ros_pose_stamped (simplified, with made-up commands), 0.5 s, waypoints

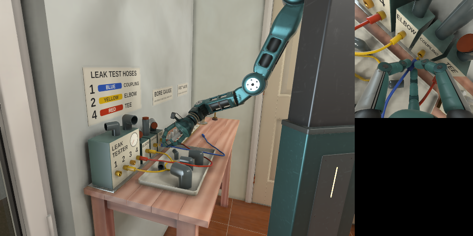R 266 443 870, 12 73 -68, 97 -21 -7, 11, tips 0 -15 152, 9 5 150, -14 8 152. Base. Camera -618 563 1211, 95 -19 -24, -19 -98 1
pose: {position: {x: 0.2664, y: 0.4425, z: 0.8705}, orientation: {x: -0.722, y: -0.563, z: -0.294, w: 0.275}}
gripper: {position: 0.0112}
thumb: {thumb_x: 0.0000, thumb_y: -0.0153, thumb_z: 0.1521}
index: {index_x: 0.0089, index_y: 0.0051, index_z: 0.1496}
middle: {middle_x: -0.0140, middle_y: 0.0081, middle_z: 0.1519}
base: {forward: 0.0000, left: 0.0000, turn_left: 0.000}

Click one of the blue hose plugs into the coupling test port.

pose: {position: {x: 0.2745, y: 0.4558, z: 0.8681}, orientation: {x: -0.721, y: -0.566, z: -0.292, w: 0.273}}
gripper: {position: 0.0000}
thumb: {thumb_x: 0.0000, thumb_y: -0.0101, thumb_z: 0.1499}
index: {index_x: 0.0088, index_y: 0.0055, index_z: 0.1498}
middle: {middle_x: -0.0088, middle_y: 0.0025, middle_z: 0.1489}
